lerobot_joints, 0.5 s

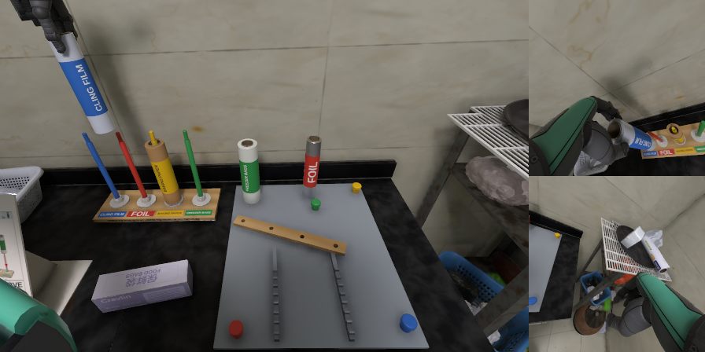R joints 29 98 -1 135 82 -78 54, 395 -300 1131, 0 0 -100, 99 -14 0, 11, tips 14 28 124, 15 65 125, 7 44 74, -10 41 66, -22 39 60. L joints 141 77 -102 75 70 -94 31, 460 596 1261, 0 -1 -100, -75 -66 1, 37, tips 15 -20 124, 23 -72 125, 6 -72 126, -10 -42 56, -22 -42 51. Torso joints 285. Base. Head 23 34. Camera 118 36 1352, 71 33 -62, 40 -92 -3
{"right_j1.pos": 29.0, "right_j2.pos": 98.2, "right_j3.pos": -1.4, "right_j4.pos": 135.3, "right_j5.pos": 82.3, "right_j6.pos": -77.9, "right_j7.pos": 54.1, "right_grip.pos": 12, "right_thumb_x.pos": 14.4, "right_thumb_y.pos": 28.1, "right_thumb_z.pos": 123.9, "right_index_x.pos": 15.0, "right_index_y.pos": 65.0, "right_index_z.pos": 125.2, "right_middle_x.pos": 6.6, "right_middle_y.pos": 43.7, "right_middle_z.pos": 73.7, "right_ring_x.pos": -9.8, "right_ring_y.pos": 40.6, "right_ring_z.pos": 66.1, "right_little_x.pos": -21.6, "right_little_y.pos": 38.7, "right_little_z.pos": 59.9, "left_j1.pos": 140.8, "left_j2.pos": 77.0, "left_j3.pos": -101.7, "left_j4.pos": 75.0, "left_j5.pos": 69.7, "left_j6.pos": -94.1, "left_j7.pos": 31.1, "left_grip.pos": 39, "left_thumb_x.pos": 15.1, "left_thumb_y.pos": -19.7, "left_thumb_z.pos": 123.9, "left_index_x.pos": 23.5, "left_index_y.pos": -72.1, "left_index_z.pos": 125.1, "left_middle_x.pos": 6.4, "left_middle_y.pos": -72.1, "left_middle_z.pos": 125.5, "left_ring_x.pos": -10.4, "left_ring_y.pos": -42.4, "left_ring_z.pos": 56.0, "left_little_x.pos": -21.8, "left_little_y.pos": -41.7, "left_little_z.pos": 50.6, "t1.pos": 285.4, "forward.pos": 0.0, "left.pos": 0.0, "turn_left.pos": 0.0, "pan.pos": 23.4, "tilt.pos": 34.0}

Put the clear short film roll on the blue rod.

{"right_j1.pos": 29.8, "right_j2.pos": 98.2, "right_j3.pos": -2.4, "right_j4.pos": 135.4, "right_j5.pos": 82.1, "right_j6.pos": -77.8, "right_j7.pos": 54.1, "right_grip.pos": 12, "right_thumb_x.pos": 13.8, "right_thumb_y.pos": 27.7, "right_thumb_z.pos": 123.9, "right_index_x.pos": 14.9, "right_index_y.pos": 64.9, "right_index_z.pos": 125.9, "right_middle_x.pos": 6.6, "right_middle_y.pos": 44.1, "right_middle_z.pos": 73.2, "right_ring_x.pos": -9.9, "right_ring_y.pos": 40.6, "right_ring_z.pos": 65.4, "right_little_x.pos": -21.4, "right_little_y.pos": 38.6, "right_little_z.pos": 59.9, "left_j1.pos": 139.6, "left_j2.pos": 70.6, "left_j3.pos": -104.9, "left_j4.pos": 55.6, "left_j5.pos": 64.0, "left_j6.pos": -89.9, "left_j7.pos": 32.1, "left_grip.pos": 23, "left_thumb_x.pos": 16.3, "left_thumb_y.pos": -29.8, "left_thumb_z.pos": 122.1, "left_index_x.pos": 22.7, "left_index_y.pos": -66.4, "left_index_z.pos": 124.0, "left_middle_x.pos": 6.4, "left_middle_y.pos": -66.6, "left_middle_z.pos": 123.2, "left_ring_x.pos": -10.6, "left_ring_y.pos": -42.6, "left_ring_z.pos": 55.8, "left_little_x.pos": -21.3, "left_little_y.pos": -41.2, "left_little_z.pos": 51.4, "t1.pos": 286.4, "forward.pos": -0.1, "left.pos": -0.1, "turn_left.pos": 0.0, "pan.pos": 23.5, "tilt.pos": 34.0}
